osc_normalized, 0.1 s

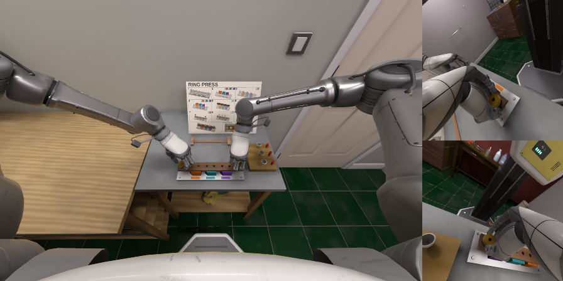R 450 -119 79, 1 0 -100, -96 27 -1, 20, tips 16 32 134, 26 70 135, 6 66 134, -11 44 68. L 448 130 77, 0 -1 -100, 42 91 -1, 35, tips 14 -25 134, 26 -76 135, 7 -76 135, -11 -44 71. Base. Head 0 50. Camera 135 1 607, 64 0 -77, 0 -100 0

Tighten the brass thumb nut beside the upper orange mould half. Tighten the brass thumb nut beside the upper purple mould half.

[0.000, 0.000, 0.000, 0.001, 0.000, -0.328, 0.92, 0.000, 0.000, 0.000, 0.000, 0.000, 0.000, 0.000, 0.000, 0.000, 0.000, 0.000, 0.000, 0.000, 0.000, 0.000, 0.000, 0.000, 0.000, 0.33, 0.000, 0.000, 0.000, 0.000, 0.000, 0.000, 0.000, 0.000, 0.000, 0.000, 0.000, 0.000, 0.000, 0.000, 0.000, 0.000, 0.000]
